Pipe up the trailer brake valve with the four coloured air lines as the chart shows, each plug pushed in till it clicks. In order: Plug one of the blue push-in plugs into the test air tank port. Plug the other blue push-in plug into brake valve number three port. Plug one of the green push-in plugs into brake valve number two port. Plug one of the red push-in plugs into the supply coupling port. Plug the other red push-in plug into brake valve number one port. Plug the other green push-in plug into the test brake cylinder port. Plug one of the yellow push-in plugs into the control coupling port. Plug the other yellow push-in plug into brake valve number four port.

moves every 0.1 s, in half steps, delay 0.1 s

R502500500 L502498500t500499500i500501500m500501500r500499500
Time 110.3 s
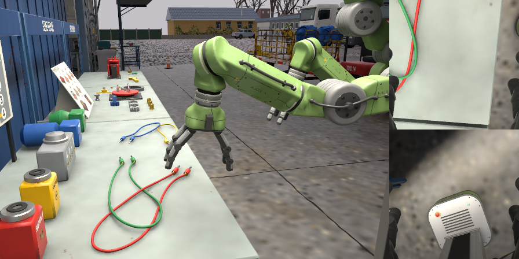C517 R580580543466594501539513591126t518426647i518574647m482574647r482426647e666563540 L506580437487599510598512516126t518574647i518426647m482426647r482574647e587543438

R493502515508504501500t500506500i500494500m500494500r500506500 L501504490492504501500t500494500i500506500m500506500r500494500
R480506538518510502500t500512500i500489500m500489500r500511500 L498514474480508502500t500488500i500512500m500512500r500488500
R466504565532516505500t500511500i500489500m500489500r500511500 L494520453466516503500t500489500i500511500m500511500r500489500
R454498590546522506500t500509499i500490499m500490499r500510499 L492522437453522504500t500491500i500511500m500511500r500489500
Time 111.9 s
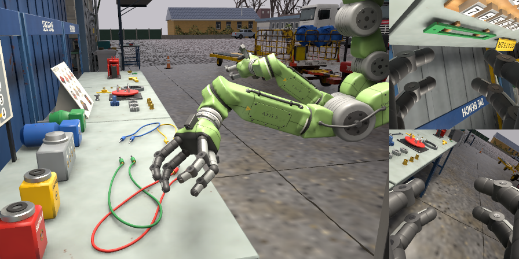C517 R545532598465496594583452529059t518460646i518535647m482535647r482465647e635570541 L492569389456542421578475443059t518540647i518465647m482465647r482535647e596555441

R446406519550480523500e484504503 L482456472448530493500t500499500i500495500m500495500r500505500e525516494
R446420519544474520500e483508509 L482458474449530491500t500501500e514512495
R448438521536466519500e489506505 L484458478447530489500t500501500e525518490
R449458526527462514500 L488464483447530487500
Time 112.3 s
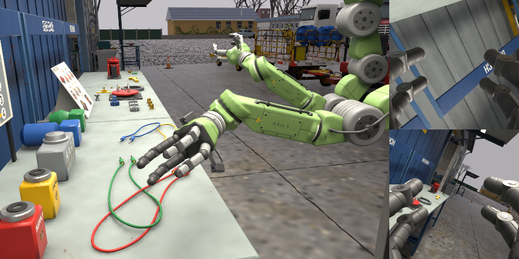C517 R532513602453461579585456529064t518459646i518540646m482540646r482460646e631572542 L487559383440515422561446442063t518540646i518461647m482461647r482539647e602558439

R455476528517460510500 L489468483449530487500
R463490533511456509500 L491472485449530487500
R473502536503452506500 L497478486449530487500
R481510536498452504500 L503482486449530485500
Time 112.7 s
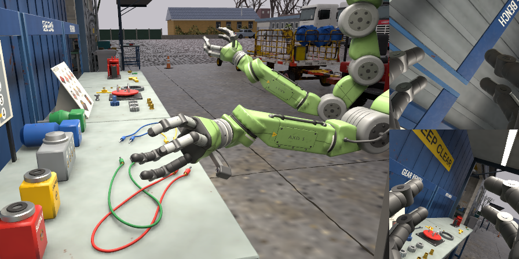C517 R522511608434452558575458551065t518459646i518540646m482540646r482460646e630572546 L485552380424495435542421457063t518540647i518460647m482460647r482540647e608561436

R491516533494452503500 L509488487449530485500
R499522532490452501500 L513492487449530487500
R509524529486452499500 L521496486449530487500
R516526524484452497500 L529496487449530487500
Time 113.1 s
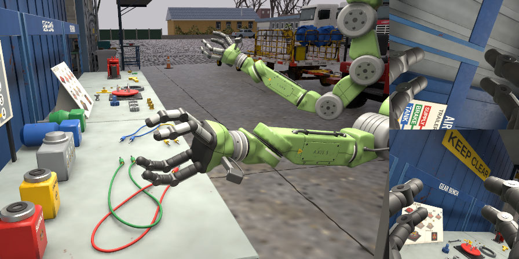C517 R521515614418454534553464577065t518459646i518540646m482540646r482460646e631569549 L487550377411483458526405483063t518540647i518460647m482460647r482540647e614565433

R520530518483452492500 L535498487449530487500
R523536514483454486500 L541498490447528489500
R525540508484456480500 L545498494447528491500
R528546503482456476500 L546498498447528491500
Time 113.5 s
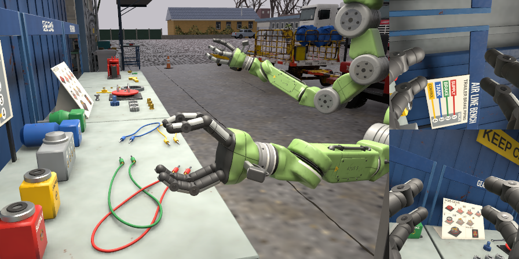C517 R525523617407465509520472594065t518459646i518540646m482540646r482460646e631565554 L495551376403481485516403518063t518540647i518460647m482460647r482540647e618570430

R528554497483458468500 L548496500447528491500
R527562492486462461500 L548500506447528491500
R525568490486468453500 L545504510447530489500
R523574490489474447500 L543506514449530487500
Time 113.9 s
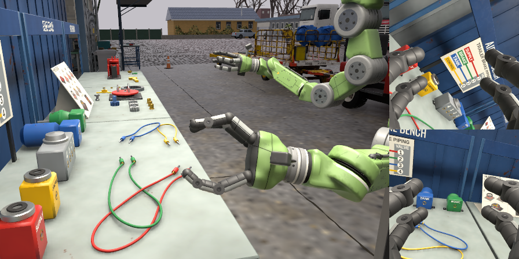C517 R531537615401492485486484598065t518459646i518540646m482540646r482460646e630561560 L505552378401488512516416552063t518540647i518460647m482460647r482540647e619570425

R523574494493480443500 L539512516449528485500
R522572496495486441500 L537516517449528483500
R524566500499492440500 L535518517449528481500
R526560504504498438500 L533520515450528479500
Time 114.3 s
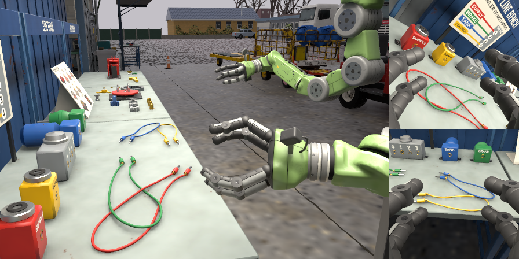C517 R536555614409533474472497596065t518459646i518540646m482540646r482460646e628556566 L514556382406510533520439576063t518540647i518460647m482460647r482540647e619568421

R527550509508506438500 L531522511450526475500
R529538515511510441500 L530524507450524473500
R525524514512512451500 L528522501450522471500
R521512512511512463500 L528520497451520469500
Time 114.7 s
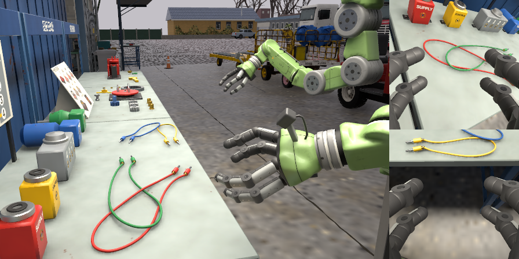C517 R542565617430569483478501598065t518460646i518540646m482540646r482460646e625550568 L520563383417541539526466591063t518540647i518460647m482460647r482540647e616564416

R513504507508508477500 L529514491451516467500
L530508485451514467500
L526500482457510470500
L519494486468504477500
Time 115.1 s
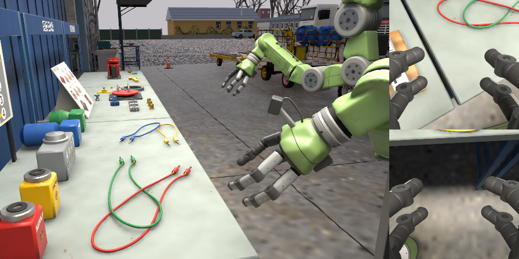C517 R544566618437577488481500598065t518459646i518540646m482540646r482460646e623549568 L527566380434571526530493595063t518540647i518460647m482460647r482540647e612559415

L511494489479502486500
R502498500
L502498500
L502498500
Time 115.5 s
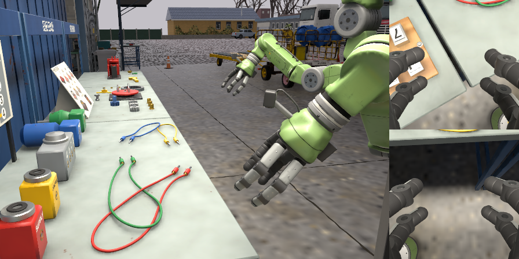C517 R543565618437576488481500598065t518459646i518540646m482540646r482460646e623549568 L528565378439577520531500595063t518540647i518460647m482460647r482540647e610558414

hold
hold
hold
R504500500 L504498500
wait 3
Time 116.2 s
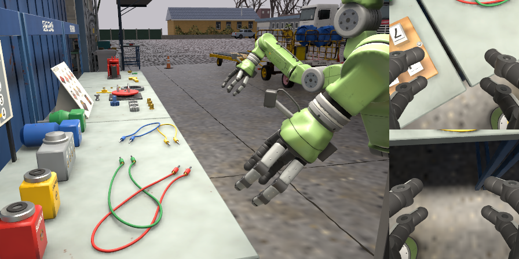C517 R544566618437576488481500598065t518460646i518540646m482540646r482460646e624549568 L528565378439577520531500595063t518540647i518460647m482460647r482540647e611558414

E494509
E480530
E467551
E464556
E474541
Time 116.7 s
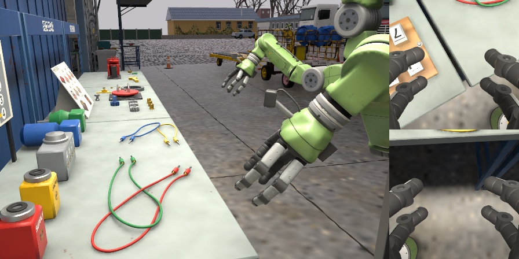C517 R544566618437576488481500598065t518459646i518540646m482540646r482460646e624549568 L528565378439577520531500595063t518540647i518460647m482460647r482540647e611558414

hold
hold
hold
hold
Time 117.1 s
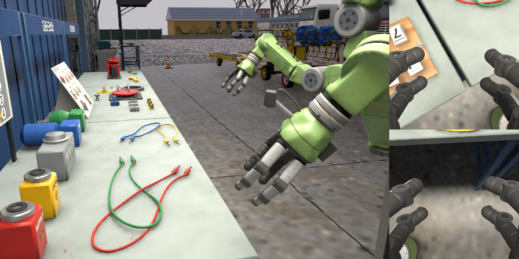C517 R544566618437576488481500598065t518460646i518540646m482540646r482460646e624549568 L528565378439577520531500595063t518540647i518460647m482460647r482540647e611558414

hold
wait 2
B504496503
B512490507
B520482513
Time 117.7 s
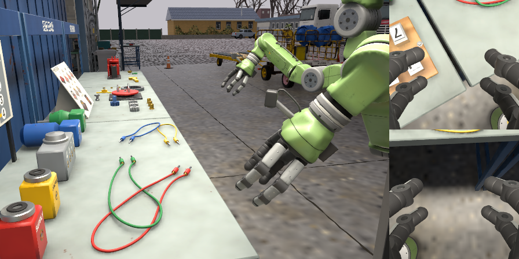C517 R541565618436576488480500598065t518459646i518540646m482540646r482460646e621549569 L529565378438576520530500595063t518540647i518460647m482460647r482540647e609558416

B528476517
L492500510 B535470521
B541465525
B545461528
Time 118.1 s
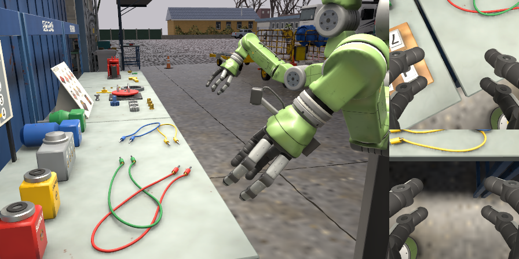C517 R519566625438576483474500597065t518459646i518540646m482540646r482460646e602549580 L521565385438577515524500597063t518540647i518460647m482460647r482540647e600558427

B547459530
B549458531
B550458531
B550459530
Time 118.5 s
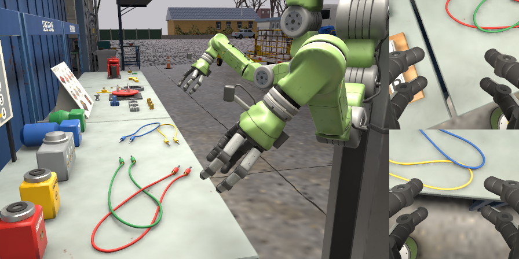C517 R486566630439576478465500594065t518460646i518540646m482540646r482460646e573549594 L511565392436577510515500599063t518540647i518460647m482460647r482540647e586558441

B547461528
B542464526
B537468523
B530473519
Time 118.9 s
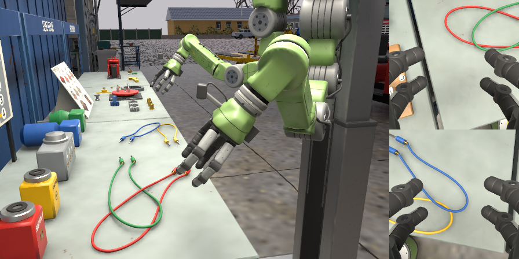C517 R456566633442577473458500591065t518460646i518540646m482540646r482460646e547549603 L500565397436577504507500600063t518540647i518460647m482460647r482540647e572558452

B523479515
B515487510
B508494505
hold
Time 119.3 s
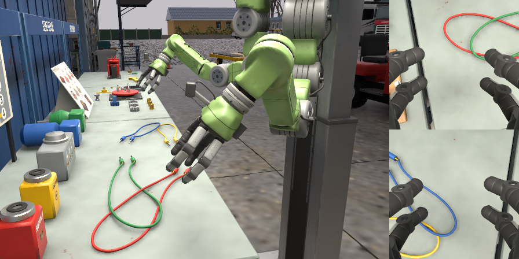C517 R445566634443577471455500589065t518460646i518540646m482540646r482460646e536549607 L497565399436577502503500600063t518540647i518460647m482460647r482540647e566558456

hold
hold
hold
hold
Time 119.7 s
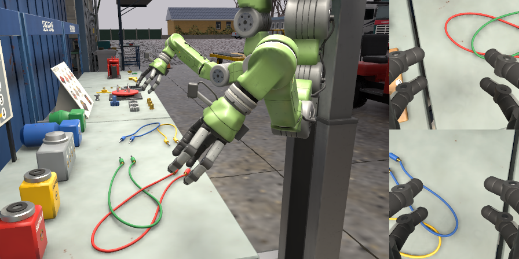C517 R446565633442576471455500589065t518459646i518540646m482540646r482460646e536549607 L498565398436576502504500600063t518540647i518460647m482460647r482540647e566558456

hold
hold
hold
hold
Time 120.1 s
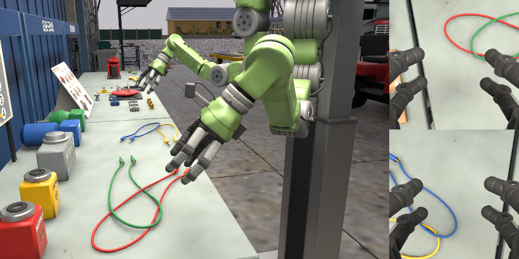C517 R445566633443576471455500589065t518460646i518540646m482540646r482460646e536549607 L497565399436577502504500600063t518540647i518460647m482460647r482540647e566558456

R498504489500490500500t500501500i500499500m500499500r500501500 Lt500499500i500501500m500501500r500499500
R493514476500478500500t500507500i500493500m500493500r500507500 Lt500493500i500507500m500507500r500493500
R488522463500466502500t500512500i500488500m500488500r500512500 Lt500488500i500512500m500512500r500488500
R484528453498458502500t500512500i500488500m500488500r500512500 Lt500488500i500512500m500512500r500488500
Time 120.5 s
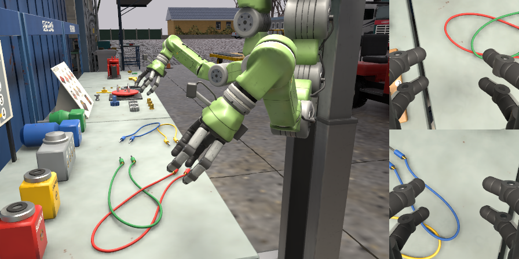C517 R444569628447576462442500581052t518466647i518534647m482534647r482466647e534548607 L497565399436577502504500600051t518533647i518466647m482466647r482534647e566558456

R480528449498454502500t500512500i500488500m500488500r500512500 Lt500488500i500512500m500512500r500488500
R482530449500452502500t500512500i500488500m500488500r500512500 Lt500488500i500512500m500512500r500488500
R483530447500452502500t500505500i500495500m500495500r500505500 Lt500496499i500507498m500507498r500493498
R483528447498454500500t500512496i500482494m500482494r500518494 Lt500481492i500528488m500528488r500472488
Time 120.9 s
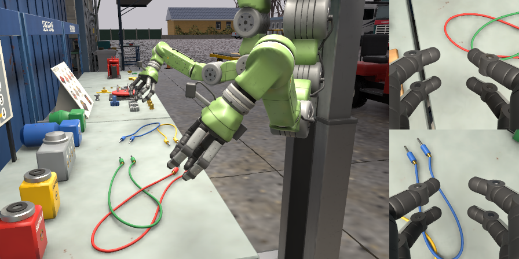C517 R440576616464575445417500555025t518480647i518521647m482521647r482479647e526546609 L497565399436577502504500600024t518519646i518480646m482480646r482520646e566558456

R484526450498456500500t500502500i500498500m500498500r500502500 Lt500497500i500504500m500504500r500497500
R485524454500460502500t500506499i500492498m500492498r500508498 Lt500490496i500514495m500514495r500486495
R487520464500468502500t500521490i500471485m500471485r500529485 Lt500478488i500529482m500530482r500470482
R491512474500476500500t500503499i500495499m500495499r500505499 Lt500505503i500492504m500493504r500507504
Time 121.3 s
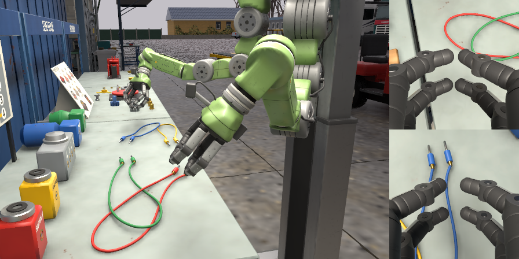C517 R437581605481575436404500528000t518492643i518506642m482506642r482494642e516543610 L497565399436577502504500600000t518507642i518497641m482495641r482505641e566558456

R499506487500488500500t500492504i500510505m500510505r500490505 Lm500489505r500511505
Lm500489504r500511504
hold
R502496500
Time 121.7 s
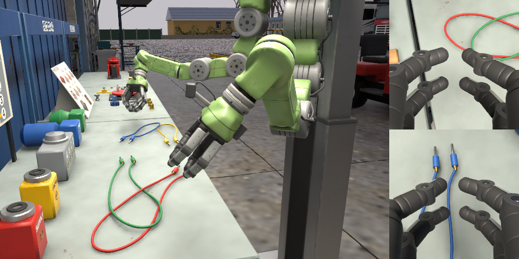C517 R436582604485575435403500523014t518485647i518515646m482515647r482485647e514543610 L497565399436577502504500600015t518516647i518485647m482484646r482516646e566558456

Rm500501500r500499500 Lr500500501
hold
R500506492500498500500 Lr500499500
R495516476500496500500
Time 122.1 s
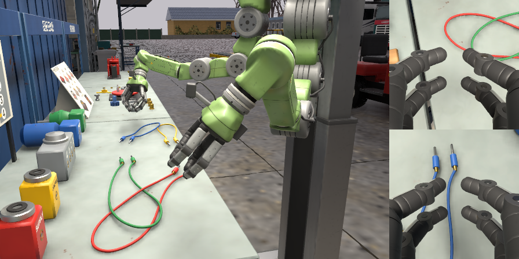C517 R436583603485575435403500522015t518484647i518515647m482516647r482484647e514543609 L497565399436577502504500600016t518516647i518484647m482484646r482516647e566558456

R490526459500494502500
R489536446500494502500
R487542438500492500500
R485544435500492500500
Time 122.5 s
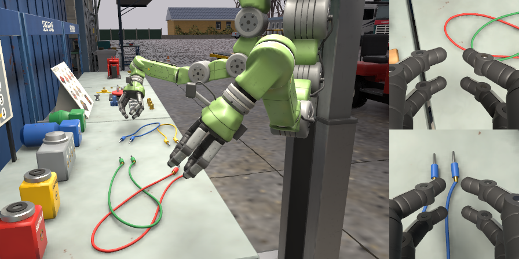C517 R433590592489575434401500517015t518484647i518515647m482516647r482484647e512546605 L497565399436577502504500600016t518516647i518484647m482484646r482516647e566558456

R486546440500492500500
R487552446500494500500e486524479 Le498498500
R490550459500496502500
R497542475500498502500
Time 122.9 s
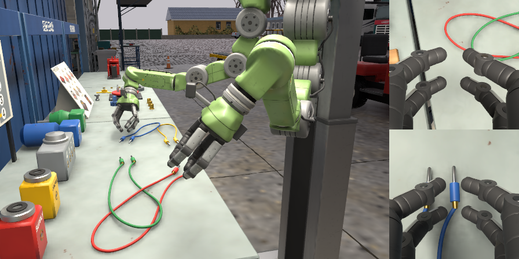C517 R430602580492575434401500512015t518484647i518515647m482516647r482484647e509551601 L497566399436577502504500600016t518516647i518484647m482484646r482516647e566558456

R501530488
R503524497
R502518498
hold
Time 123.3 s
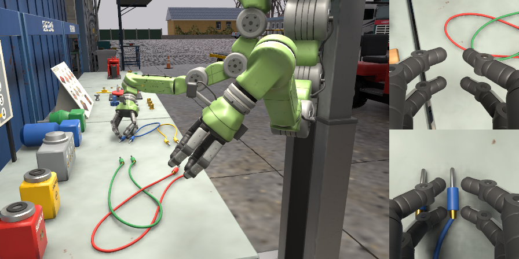C517 R430605578491575434401499512015t518484647i518515647m482515646r482484646e509552600 L498565398436576502504500600016t518516647i518484647m482484646r482516647e566558456

hold
Rm500501501
hold
Rt500506500i500495500m500497501r500503501
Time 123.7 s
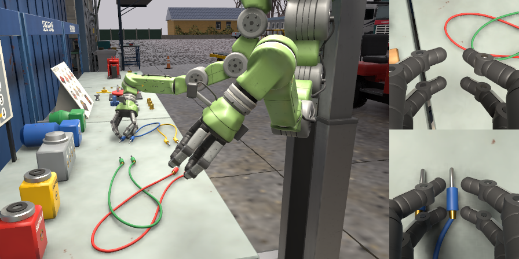C517 R429605578491575434401499512015t518484647i518515647m482515646r482483646e509552600 L497565398436577502504500600016t518516647i518484647m482484646r482516647e566558456

R508518502
R507518504t500506500i500495500m500496501
Rt500506500i500495500m500495500r500505500
Rt500506500i500495500m500494500
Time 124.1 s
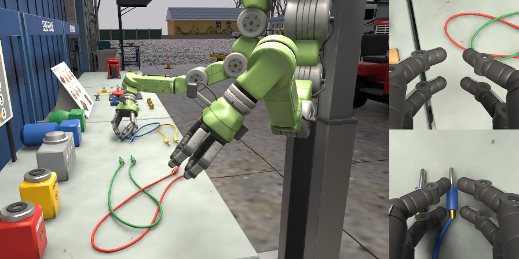C517 R429605578491575434401499512002t518492647i518510647m482513647r482483647e509552600 L497566398436577502503500600016t518516647i518484647m482484646r482516647e566558456

Ri500495500m500494500
Ri500496500m500494500r500505500
Ri500496499m500493499r500501500
Rm500493499
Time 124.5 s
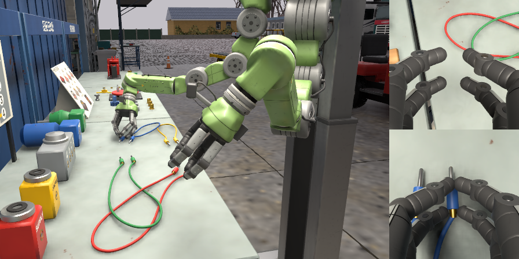C517 R429605578491575434401498512000t518494648i518507648m482511648r482486647e509552600 L497566398436577502504500600016t518516647i518484647m482484646r482516647e566558456

Rt500505497i500493496m500493497r500505498
Rt500506497r500506498
Ri500493497
R508514502t500508496i500488495m500491496r500509497
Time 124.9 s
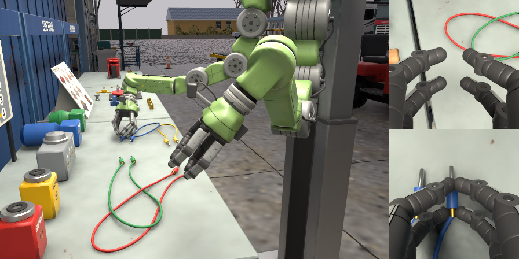C517 R429605578491575434401498512000t518495647i518507647m482509646r482487646e509552600 L497566398436577502503500600016t518516647i518484647m482484646r482516647e566558456

R508506502t500509496i500487495m500489496r500510497
R508490502t500510496i500486494m500488495r500511496
R506468501t500511496i500485493m500487495r500512496
R504448501t500512495i500483492m500486494r500513495
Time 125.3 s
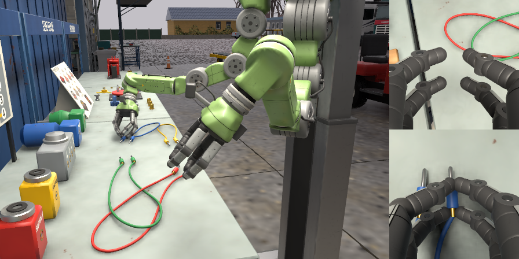C517 R430602578492575434401500512000t518496647i518507647m482508646r482488646e510551600 L497566399436577502504500600016t518516647i518484647m482484646r482516647e566558456

R504444501t500512494i500482491m500484493r500514494
R504450501t500513493i500480490m500483492r500516493
R502460500t500514492i500479489m500482491r500517492
R500474500t500515492i500478488m500481490r500518491
